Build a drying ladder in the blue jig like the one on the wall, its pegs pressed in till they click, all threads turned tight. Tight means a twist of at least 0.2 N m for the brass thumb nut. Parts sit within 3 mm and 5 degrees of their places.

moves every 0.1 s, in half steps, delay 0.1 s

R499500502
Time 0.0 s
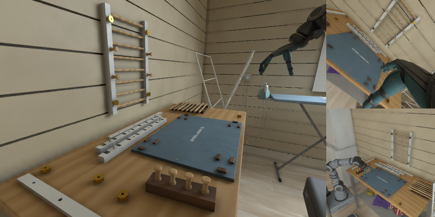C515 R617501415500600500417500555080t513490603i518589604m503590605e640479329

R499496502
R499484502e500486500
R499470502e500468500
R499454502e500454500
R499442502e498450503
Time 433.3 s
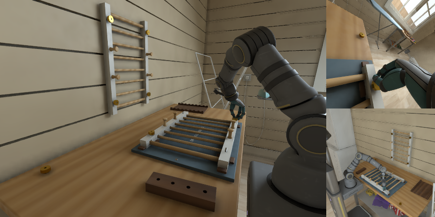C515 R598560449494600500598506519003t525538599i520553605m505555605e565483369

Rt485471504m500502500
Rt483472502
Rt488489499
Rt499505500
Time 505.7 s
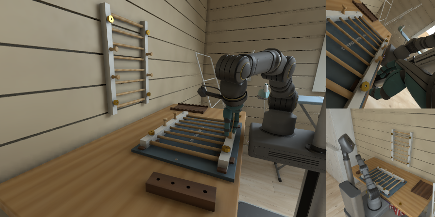C515 R556547369495600493560509579040t513513604i520566605m506566605e606497399

R498500484484464502500e522484494
R498500480480450502500e533476492
R496496477478436502500e542472493
R496492477477424504500e544466499
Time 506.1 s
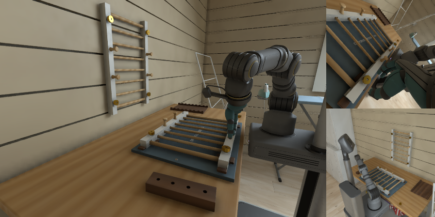C515 R556547366497598482540517590040t513513604i520566605m506566605e610494398

R496488477477414504500e550462503
R497484481478404506500e555458508
R495480485482396508500e557458513
R497478492485392509500e557458519
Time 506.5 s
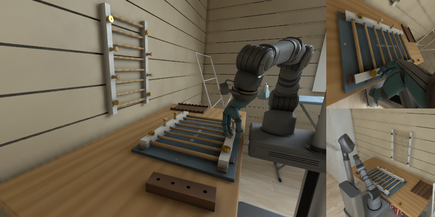C515 R555545361509595470486531594040t513513604i520566605m506566605e619488398

R498476499490390509500e555460525
R499476508495390511500e552460530
R498480514498394514500e548464535
R499484519502398516500e542468539
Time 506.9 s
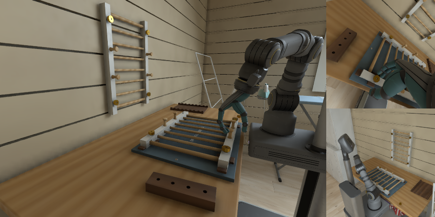C515 R555540361523595478422531554040t513513604i520566605m506566605e631478404

R497488523506406518500e535472540
R497492523508416518500e527476539
R497496523508428518500e522480535
R500500522507440516500e518486531
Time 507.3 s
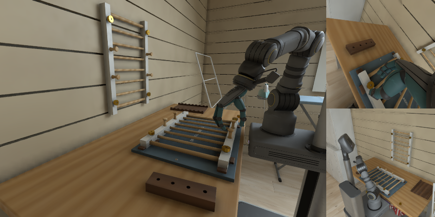C515 R555539365521598493403521510040t513513604i520566605m506566605e636474410

R499502519507452514500e513490527
R499502517505466509500e507492520
R500500511504478506500
R500500506
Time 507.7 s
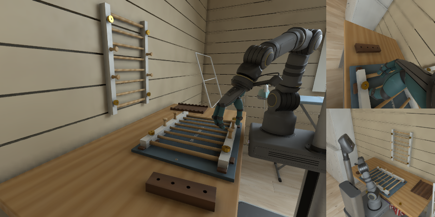C515 R555539368514599502403514482040t513513604i520566605m506566605e638472415

hold
hold
hold
R501490503t500501500i500499500m500499500
R501492503t500504500i500498500m500498500
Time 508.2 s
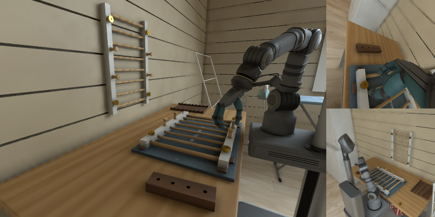C515 R555540368513599503403513479040t513513604i520566605m506566605e638472416

R501530503t500501500i501500500m499500500
R499576502i500499500m499500500
R499590502
R498572504500502500500
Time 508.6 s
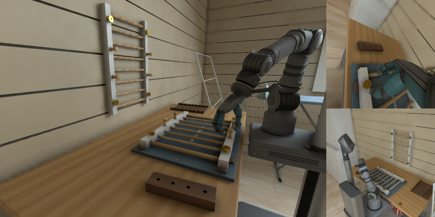C515 R555547368513599503403513479038t513514604i520565605m505565605e638472414

R500538504m501500500
hold
hold
hold
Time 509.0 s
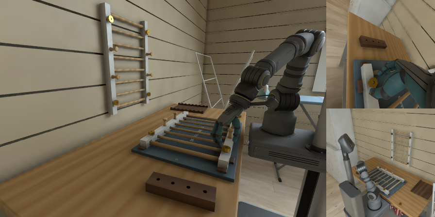C515 R555554368513599503403513480038t513514604i520564605m506565605e637474411

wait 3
R499504502499502502500
R499508502498506504500
R499514502497512507500
R499516502498516510500
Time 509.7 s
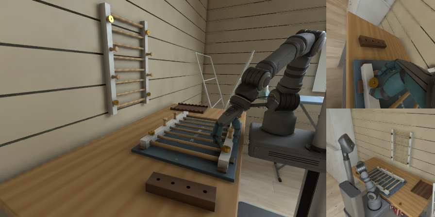C515 R555555368511599502402512482038t513514604i520564605m506565605e637474410

R499518502499516508500
R499518502500510504500
R499516502499506502500
R499512502
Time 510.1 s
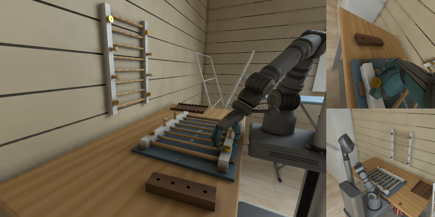C515 R554559368507600501401507491038t513514604i520564605m506565605e639476406

R501506503
hold
hold
hold
Rt500505500i500495500m500495500
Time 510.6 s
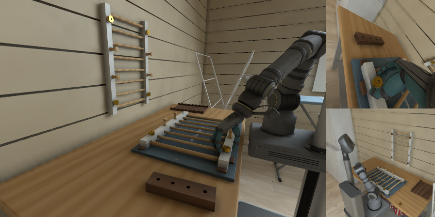C515 R554560368507600500401507491038t513514604i520564605m506565605e639476405

hold
Ri500495500m500495500
Rt500504500i500495500m500495500
Rt500504500i500495500m500495500
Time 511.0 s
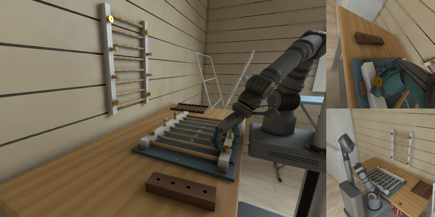C515 R554560368507600500401507491028t513519604i520559605m506560605e639476405

Rt500504500i500495500m500495500
Rt500504500i500495500m499500500
Rt500502500i500499500m500501500
Rt500509498i499496499m500495498
Rt501517494i499491497m500490496
hold
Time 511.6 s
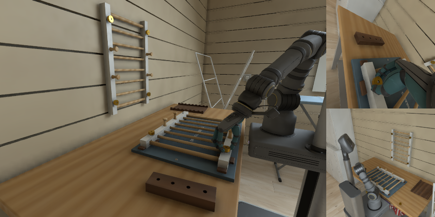C515 R554560368507600500401507491020t513523604i520555606m506557605e639476406

Rt501517495i499490497m499489497
Rm499489497
Rt502518494
hold
Rt502519494i498491497m499489496
Rt502521493i498490497m499488495
Rt503523491i498489496m500487494
Rt503524491
Ri498489496e491496511
Rm499487495e482492523
Re477488530
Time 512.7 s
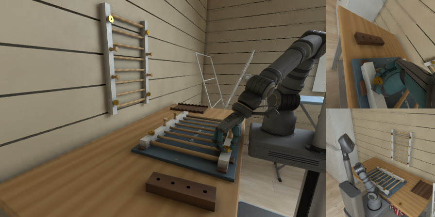C515 R554560368507600501401507491017t513524604i521552605m506555605e639476406

Re475490529
Re478492528
R498498504500506500500
R499498508500512500500
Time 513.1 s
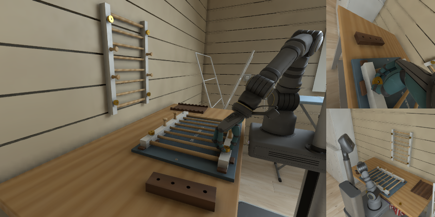C515 R554560368507600500401507491017t513524604i521552605m506555605e635474411

R500498506500518500500
R500500506500522500500
R500500506500524500500
R500500506500522500500
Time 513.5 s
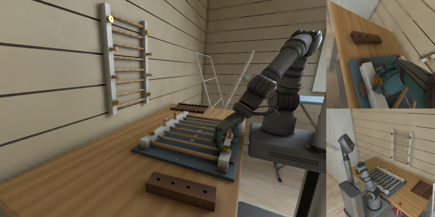C515 R554560368507600500400507501017t512524604i521552605m506556605e635475411

R499500508500520500500
R499500508500514500500t506524491m498485494
R500500506500510500500
R500500506500510500500
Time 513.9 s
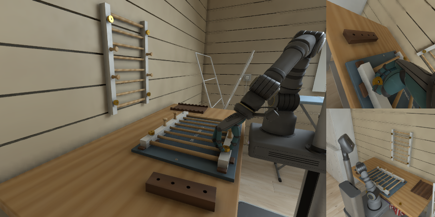C515 R554560368506600499401506512017t510524604i521552605m506557606e635476408

R500500506501510498500t508524491i497489496
R500500506501510498500
R500500506500508500500
R500500506500508500500
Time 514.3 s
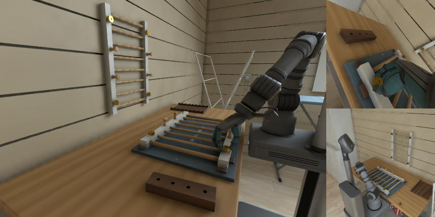C515 R554560368507600499402507517017t510524604i521552605m505556606e635476407

R500500506500508500500
R498498504500500500500
Rt510524491i496488496
hold
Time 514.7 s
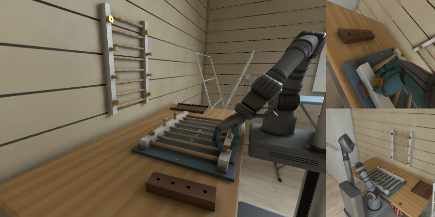C515 R554560368506600498402506520017t510524604i521552605m505556606e636476407

hold
hold
R500500504t508518494i498491497m500490496
Rt502505499i499497499m500497499
Rt500499500i500501500m500501500
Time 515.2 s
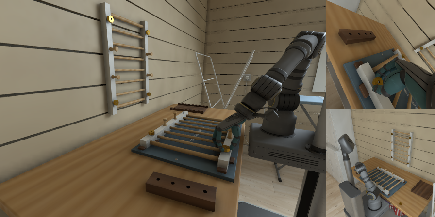C515 R554560368506600498402506518018t510524604i520552605m505556606e636476407

Rt500499500i500502500m500501500
Rt501499500i500502500m500502500
Rt501498500i499502500m500503500
Rt501495500i499506500m500505500
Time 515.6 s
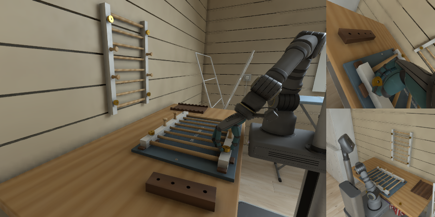C515 R554560368506600498402506519023t510521604i521556606m504558606e636476407

Rt502495500i499507500m500503500
R499498502t502497500i500505500m501501500
Ri500501500
Rt501501500
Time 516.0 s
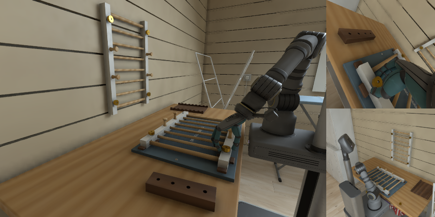C515 R554560368506600498402506519032t512517604i520562606m505561606e636476407

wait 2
R498484516t501497500i500503499m500503499
R496470535
R490464576498496499500i500503500m500503500
R485470611500492500500t500498500
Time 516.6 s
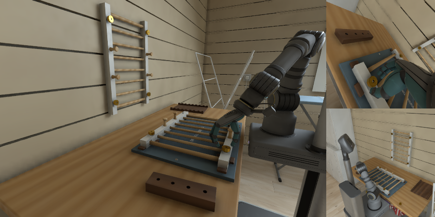C515 R554557372506600498402506519035t513515604i520563605m505563605e636475409

R481478637501488498500
R480488643501484498500
R481494646499478497500
R481498646499476497500
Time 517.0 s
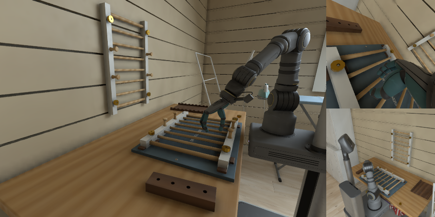C515 R550553396507600499401507510038t513514604i520565605m506564605e636470426

R481500646501474498500
R480500643501474498500
R482500638501474498500
R485500632501474498500
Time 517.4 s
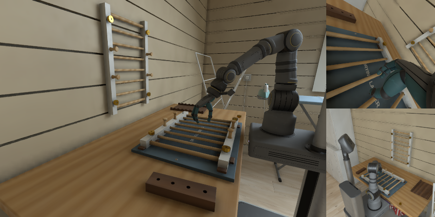C515 R547553423509600499401509494038t513514604i520565605m506565605e638469438

R496500632503474499500
R507498637502474501500
R532498634500472500500
R556498627500472500500
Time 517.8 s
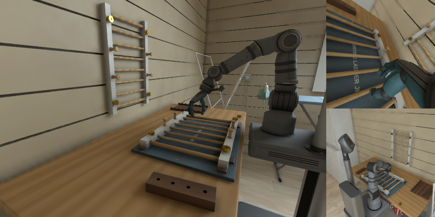C515 R547553448510600501403510479038t513514604i520565605m506565605e635469435

R582500611501472498500
R603500596503472499500
R619500579501472498500
R628500568501472498500
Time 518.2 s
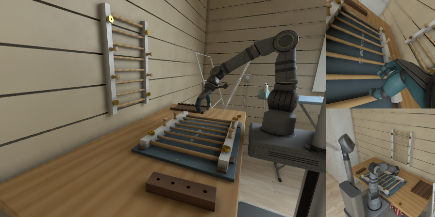C515 R562553468509600503408510462038t513514604i520564605m506565605e639469442

R630500562502472496500e614520553
R631500560503472497500
R631500560503474497500
R631500560502474496500
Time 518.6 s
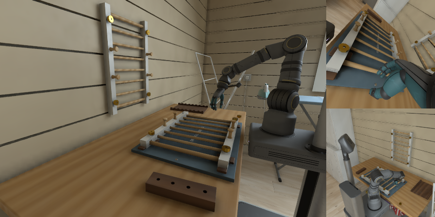C515 R587553480509599506416511447038t513514604i520564605m506565605e660472453

R631506560502476496500
R630512562502478496500
R625528560502484496500
R618546555502490496500
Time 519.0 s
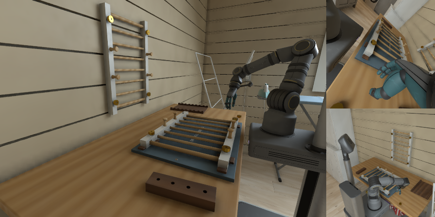C515 R611555491508599508424511436038t513514604i520564605m506565605e673477453

R589560541
R552560526
R521544513
R505522504
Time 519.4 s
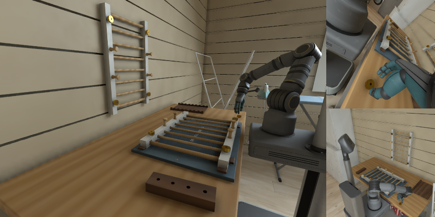C515 R626565498509599508426512434038t513514604i520564605m506565605e679481455

R499506502
hold
hold
hold
hold
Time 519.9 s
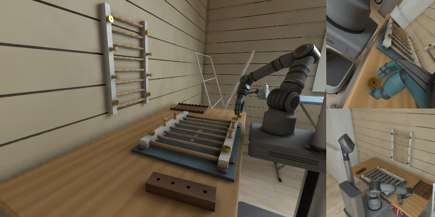C515 R626567498510599509426513434038t513514604i520564605m506565605e679481457

hold
hold
hold
R498500499
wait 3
R500508500
R500516500
R500522500
R500520500
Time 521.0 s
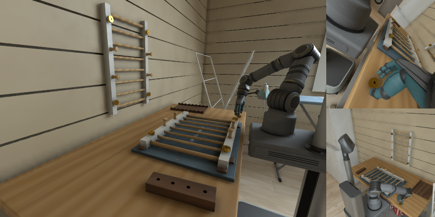C515 R627568498510599508426513434038t513514604i520564605m506565605e679482457

R500516500
R500512500
hold
hold
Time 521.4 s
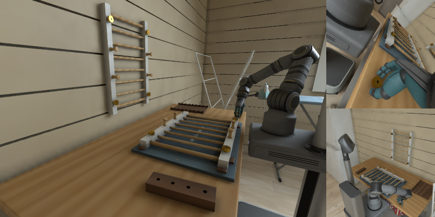C515 R627571498510599508426513434038t513514604i520564605m506565605e679483459

hold
R497500501
hold
R497498501m500501500
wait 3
Rt500503500i500497500m500497500
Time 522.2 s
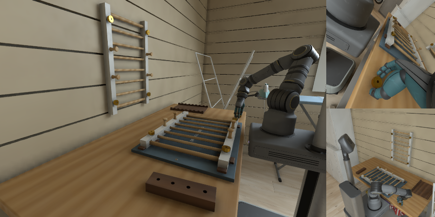C515 R627571498510599509426513434038t513514604i520564605m505565605e679483459

Rt500505500i500495500m500495500
Ri500495500m500495500
Rt500504500i500495500m500495500
Rt500504500i500495500m500495500
Rt500504500i500495500m500495500
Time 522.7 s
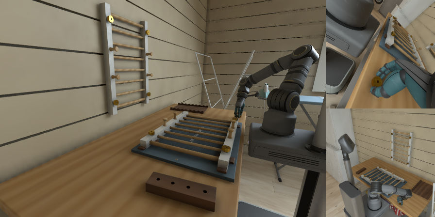C515 R627571498510599509426513434028t513518604i520559605m505560605e679483459

Rt500504500i500495500m500495500
Rt500502500i500494500m500495500
Ri500499499m500499499
Rt500507499i499498499m500498499
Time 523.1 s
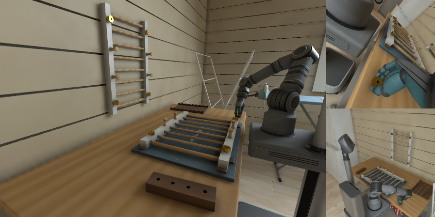C515 R627571498510599509426513434021t513520605i520554606m505555606e679483459

Rt501510498i499498499
Rm500497499
Rt501509498i500495499m500495498
hold
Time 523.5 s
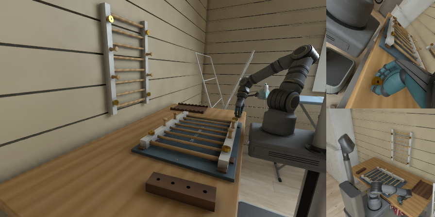C515 R627571498510599509426513434020t513522605i520555605m506555606e679483459

hold
R500484500
R500464500
R499432502
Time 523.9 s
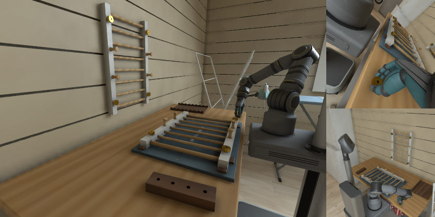C515 R627570498510599508426513433020t513522605i521554605m506555605e679482459

R499404502
R499384502
R500378500
R499378502
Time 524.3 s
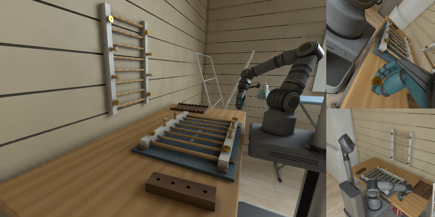C515 R627555498510599509426513434020t513522605i521554605m506555605e678479451

R497384501
R497408501
R500436500
R499468502
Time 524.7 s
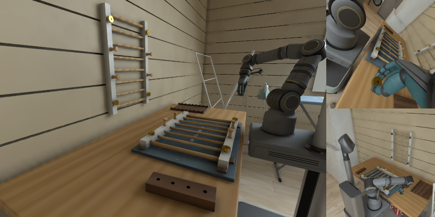C515 R627534498510599509426513434020t513522605i521554605m506555605e678478446

R499486502
hold
hold
hold
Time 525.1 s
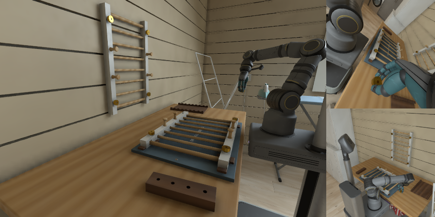C515 R627530498510599508426513434020t513522605i521554605m506555605e678478446

R497500501
R496494500500498500500e492496499
R489484500500494500500e484490498
R483472499500492500500e471484497
R477464497500488500500e459478494
R472462495500486500500e445474491
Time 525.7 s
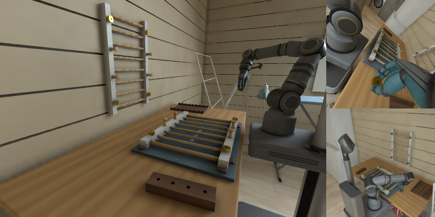C515 R625527498509599509428513431020t513522605i521554605m506555605e675476445

R464460492500484500500e434472486
R456462491500480500500e420472484
R445462486500476500500e409476484
R436470482500470500500e410482487
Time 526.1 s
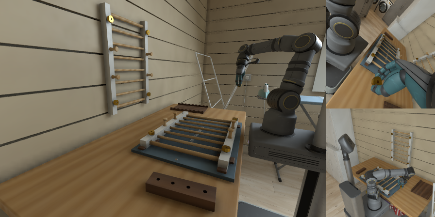C515 R620520496509599510436513425020t513522605i521554605m506555605e664471443

R429478477500468500500e421488493
R426490476498466499500e434494499
R424500473498464499500e444498505
R421512472498462499500e451500510
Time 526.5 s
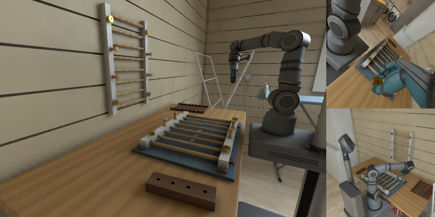C515 R607515492507599512452514413020t513522605i521554605m506555605e649469441

R422520470499460502500
R421528466499460502500
R425532463500458500500
R429536462500460500500e470508520
